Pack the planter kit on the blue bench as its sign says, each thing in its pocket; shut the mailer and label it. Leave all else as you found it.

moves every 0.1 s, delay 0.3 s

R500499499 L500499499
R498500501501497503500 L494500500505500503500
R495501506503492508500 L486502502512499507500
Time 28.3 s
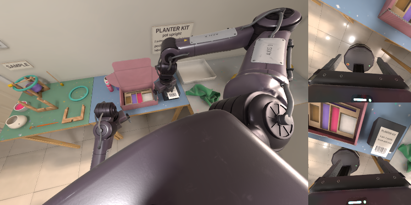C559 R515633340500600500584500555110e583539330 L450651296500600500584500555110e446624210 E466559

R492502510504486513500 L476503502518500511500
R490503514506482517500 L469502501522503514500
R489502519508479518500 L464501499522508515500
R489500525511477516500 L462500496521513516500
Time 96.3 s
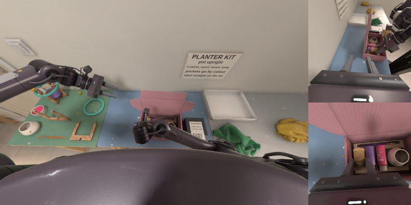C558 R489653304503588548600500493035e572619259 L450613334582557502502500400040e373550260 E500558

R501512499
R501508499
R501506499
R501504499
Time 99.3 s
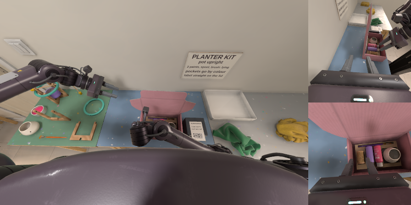C558 R489642301504587549600500492039e568621254 L450613334582557502502500400040e373550260 E500558

B499500500
B492500500
B479500500
B465500500
B454500499
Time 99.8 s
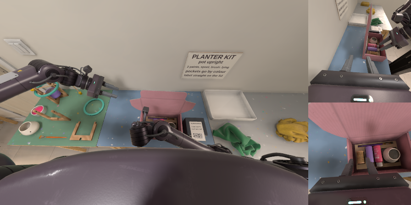C558 R489642300504587549600500492039e568621254 L450614334582557502502500400040e373550260 E500558

B446500499
B442500500
B443500500
B449500499
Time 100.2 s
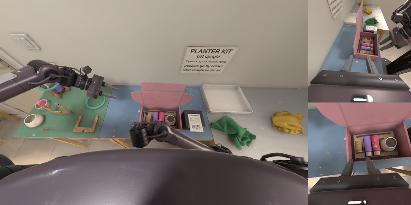C558 R489642299504587549600500492039e568621256 L450613333582557502502501400040e372550261 E500558

B458500499
B470500500
B485500500
hold
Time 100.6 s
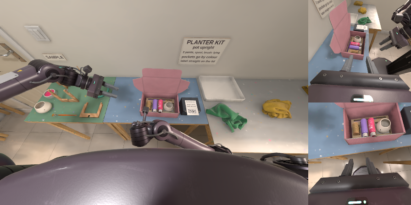C558 R489642301504587550600500492039e568622255 L450613335582557502502501400040e373550261 E500558

hold
hold
hold
hold
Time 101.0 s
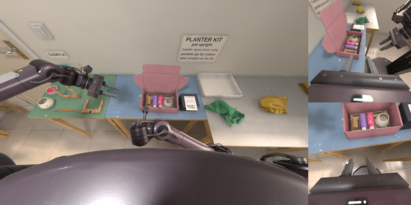C558 R489642302504587550600500492039e568622256 L450613335582557502502501400040e373550262 E500558

hold
hold
hold
hold
